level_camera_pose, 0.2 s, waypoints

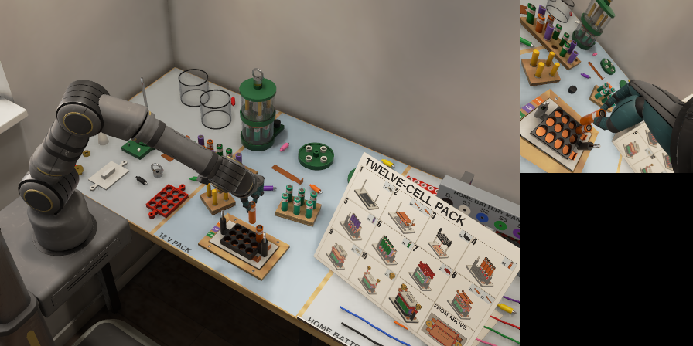R -15 1061 1000, 0 100 0, 56 0 83, 7, tips 13 25 104, 13 51 105, 6 38 53. Base. Camera 2029, 0 69 72, 100 0 0
R496765500500600500556500583007t500500500i500500500m500500500 B500500500

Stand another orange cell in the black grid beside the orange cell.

R496772500500600500556500583000t500509498i501492497m500500499
